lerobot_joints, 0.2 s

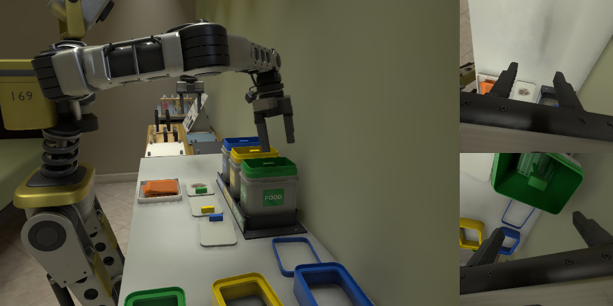R joints 101 31 -102 82 -92 88 -73, 539 -186 246, 13 -18 -98, 83 56 1, 110. L joints 87 78 -80 102 91 -97 -69, 399 413 251, 0 0 -100, 100 -5 0, 58. Torso joints 454. Base. Camera 194 -959 457, 25 93 -27, 96 -26 0
{"right_j1.pos": 100.6, "right_j2.pos": 30.5, "right_j3.pos": -102.1, "right_j4.pos": 82.0, "right_j5.pos": -92.3, "right_j6.pos": 87.9, "right_j7.pos": -73.4, "right_grip.pos": 100, "left_j1.pos": 86.7, "left_j2.pos": 78.4, "left_j3.pos": -80.2, "left_j4.pos": 102.1, "left_j5.pos": 90.8, "left_j6.pos": -96.5, "left_j7.pos": -69.1, "left_grip.pos": 53, "t1.pos": 454.3, "forward.pos": 0.0, "left.pos": 0.0, "turn_left.pos": 0.0}

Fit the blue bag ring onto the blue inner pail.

{"right_j1.pos": 99.3, "right_j2.pos": 35.0, "right_j3.pos": -104.5, "right_j4.pos": 83.4, "right_j5.pos": -95.5, "right_j6.pos": 87.5, "right_j7.pos": -66.6, "right_grip.pos": 100, "left_j1.pos": 86.7, "left_j2.pos": 78.4, "left_j3.pos": -80.2, "left_j4.pos": 102.1, "left_j5.pos": 90.8, "left_j6.pos": -96.6, "left_j7.pos": -69.1, "left_grip.pos": 53, "t1.pos": 454.3, "forward.pos": 0.0, "left.pos": 0.0, "turn_left.pos": 0.0}
